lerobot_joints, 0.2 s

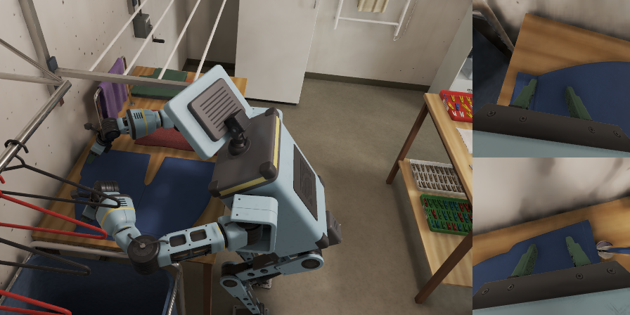R joints 124 10 -85 41 67 -63 35, 814 -149 813, 54 1 -84, -1 -100 -2, 57. L joints 122 31 -86 84 59 -72 57, 714 173 807, 55 1 -84, 1 -100 -1, 57. Torso joints 259. Base. Camera 99 992 1994, 4 -73 -69, -99 -12 6
{"right_j1.pos": 123.6, "right_j2.pos": 10.5, "right_j3.pos": -84.8, "right_j4.pos": 41.4, "right_j5.pos": 67.4, "right_j6.pos": -62.9, "right_j7.pos": 35.4, "right_grip.pos": 52, "left_j1.pos": 121.8, "left_j2.pos": 30.9, "left_j3.pos": -86.1, "left_j4.pos": 83.7, "left_j5.pos": 58.5, "left_j6.pos": -72.2, "left_j7.pos": 56.9, "left_grip.pos": 51, "t1.pos": 258.7, "forward.pos": 0.0, "left.pos": 0.0, "turn_left.pos": 0.0}

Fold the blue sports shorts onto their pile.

{"right_j1.pos": 123.4, "right_j2.pos": 10.4, "right_j3.pos": -84.9, "right_j4.pos": 41.3, "right_j5.pos": 67.3, "right_j6.pos": -62.7, "right_j7.pos": 35.5, "right_grip.pos": 52, "left_j1.pos": 122.5, "left_j2.pos": 31.0, "left_j3.pos": -87.5, "left_j4.pos": 83.7, "left_j5.pos": 59.1, "left_j6.pos": -71.3, "left_j7.pos": 57.4, "left_grip.pos": 51, "t1.pos": 259.1, "forward.pos": 0.0, "left.pos": 0.0, "turn_left.pos": 0.0}
